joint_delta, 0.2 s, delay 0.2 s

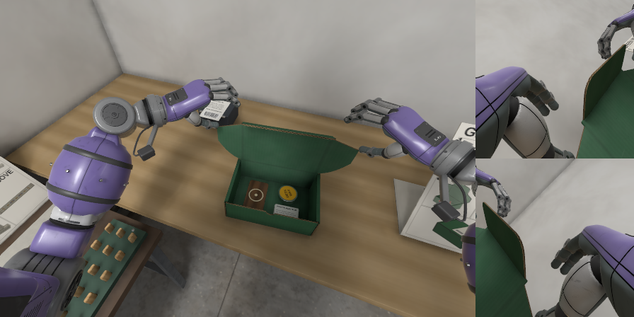R joints 34 29 0 108 86 -50 -54, 539 -148 250, 56 49 -67, 36 59 73, 61, tips 15 9 124, 21 84 125, 4 84 125, -12 85 122. L joints 34 26 3 108 86 -54 -56, 539 150 249, 55 -50 -67, -35 59 -73, 60, tips 15 -10 124, 21 -84 126, 4 -85 125, -13 -85 121. Torso joints 466. Base. Camera 145 19 570, 63 16 -76, 24 -97 0

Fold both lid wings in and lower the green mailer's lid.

R540539477496382467754499t500500500i500500500m500499500r500500500 L538540478499380469756501t499501501i500500500m500500500r500500500 B500500500
